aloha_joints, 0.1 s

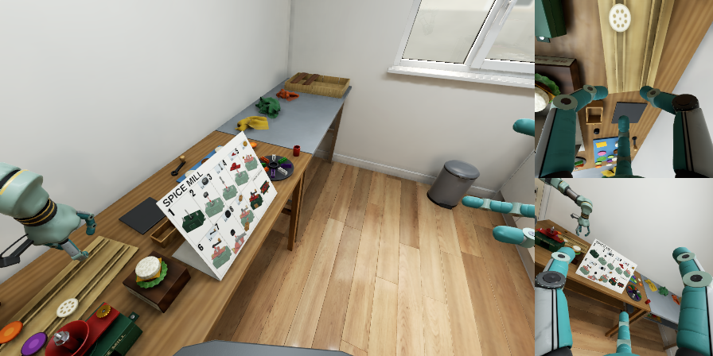R joints 20 45 39 125 -91 101 -143, 360 -289 463, 44 90 -7, 90 -43 10, 142, tips 0 -82 147, 71 41 147, -71 41 147. L joints 47 83 -50 111 -139 100 104, 414 511 174, 19 15 -97, -30 95 8, 53, tips 0 35 147, 30 -17 146, -31 -18 147. Torso joints 471. Base. Camera 109 7 668, 77 6 -63, 7 -100 0
[0.814, 1.441, -0.873, 1.946, -2.432, 1.739, 1.823, 0.38, 0.000, 0.035, 0.147, 0.030, -0.017, 0.146, -0.031, -0.018, 0.147, 0.352, 0.777, 0.686, 2.185, -1.584, 1.759, -2.495, 1.00, 0.000, -0.082, 0.147, 0.071, 0.041, 0.147, -0.071, 0.041, 0.147, 0.471, 0.000, 0.000, 0.000]

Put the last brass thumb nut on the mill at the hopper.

[0.688, 1.569, -0.901, 1.832, -2.292, 1.479, 1.865, 0.38, 0.000, 0.035, 0.147, 0.030, -0.018, 0.146, -0.030, -0.018, 0.146, 0.353, 0.777, 0.684, 2.184, -1.585, 1.758, -2.496, 1.00, 0.000, -0.082, 0.147, 0.071, 0.041, 0.147, -0.071, 0.041, 0.147, 0.471, 0.000, 0.000, 0.000]
